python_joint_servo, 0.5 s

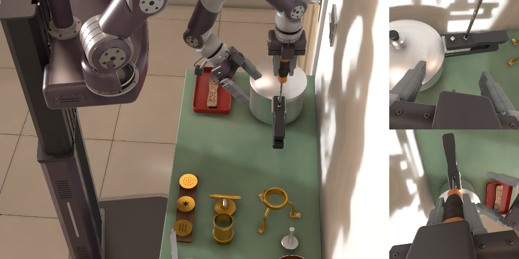R joints -15 40 26 73 -1 42 112, 512 -71 294, 0 -1 -100, -99 11 0, 30. L joints -29 69 11 119 1 -66 0, 434 -12 176, 65 -35 -67, -47 -88 -1, 93. Torso joints 969. Base. Camera 185 -1315 1534, 4 65 -76, 100 -9 -2
right.servo_j([-0.260, 0.695, 0.452, 1.269, -0.009, 0.729, 1.947])
right.gripper.move(0.030)
left.servo_j([-0.500, 1.200, 0.186, 2.075, 0.010, -1.151, -0.005])
left.gripper.move(0.093)
torso.move(0.969)
base.move(0.000, 0.000, 0.000)

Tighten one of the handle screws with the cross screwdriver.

right.servo_j([-0.256, 0.696, 0.454, 1.266, -0.005, 0.720, 2.574])
right.gripper.move(0.021)
left.servo_j([-0.499, 1.200, 0.185, 2.075, 0.010, -1.149, -0.005])
